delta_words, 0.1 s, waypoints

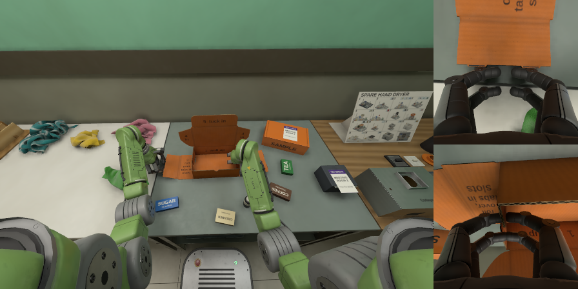R 109 653 450, -1 89 46, -100 0 -3, 0, tips 18 -8 129, 18 7 130, -18 6 129, -18 -5 128. L -302 688 425, 24 97 1, 6 0 -100, 14, tips 19 15 131, 18 -15 131, -18 -15 131, -18 15 130. Base. Head 0 50. Camera 702, 0 76 65, 100 0 0

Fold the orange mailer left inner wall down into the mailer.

R right 1 down 10 near 1 tipnear 1t500506496i500490494m500490494r500510496 L right 8 down 3 away 2 tipaway 0 open 1t500500500i500500500m500500499r500499500 B500500500 E505498
